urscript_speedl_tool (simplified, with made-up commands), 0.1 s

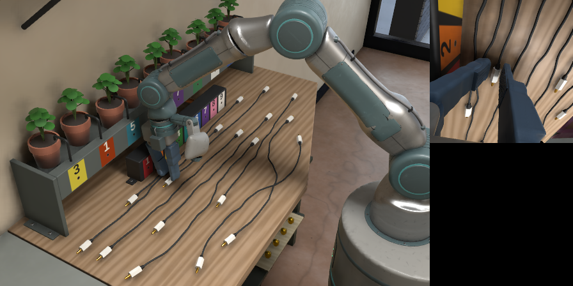R -105 860 1057, 12 99 -8, 84 -15 -51, 20. Base. Camera 886, 0 58 81, 100 -1 0

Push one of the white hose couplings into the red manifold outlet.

speedl(in_tool([0.003, 0.000, 0.024, 0.00, 0.00, 0.00]), a=5)
rq_move(198)
set_base([0.000, 0.000, 0.00])
